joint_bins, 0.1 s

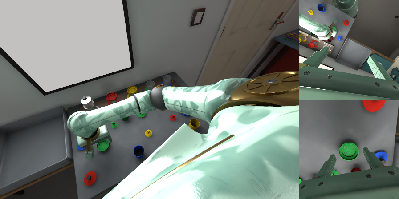R joints 51 11 -79 86 83 -107 121, 388 -6 41, 1 0 -100, 26 97 0, 76. L joints 139 34 -111 106 162 -107 98, 385 148 470, 0 0 -100, 0 100 0, 110. Torso joints 440. Base. Head -41 52. Camera 92 -50 630, 46 -41 -79, -66 -75 0

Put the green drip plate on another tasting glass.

126 128 128 125 125 131 125 177 128 128 128 128 128 128 128 255 128 128 128 128 128 128
